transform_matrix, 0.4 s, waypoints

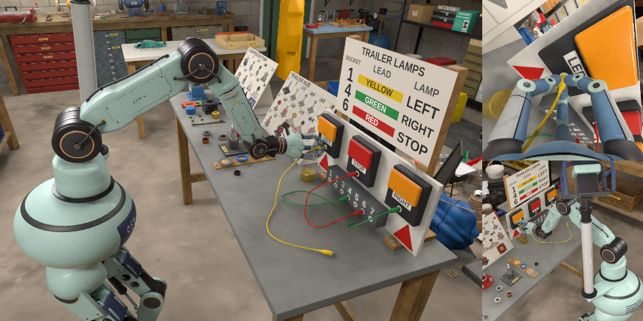R 691 277 960, 92 34 -21, 40 -78 48, 7, tips 0 -12 146, 9 5 145, -10 6 146. Base. Camera 430 -835 1545, -2 87 -50, 100 2 1
matrix: -0.001 0.401 0.916 0.691 0.527 -0.778 0.341 0.277 0.850 0.483 -0.211 0.960; gripper: 0.007; thumb: 0.000 -0.012 0.146; index: 0.009 0.005 0.145; middle: -0.010 0.006 0.146
base: 0.000 0.000 0.000

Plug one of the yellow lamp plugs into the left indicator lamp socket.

matrix: -0.003 0.400 0.917 0.697 0.526 -0.779 0.342 0.278 0.851 0.483 -0.207 0.961; gripper: 0.018; thumb: 0.000 0.010 0.132; index: -0.018 -0.009 0.125; middle: 0.018 -0.011 0.123
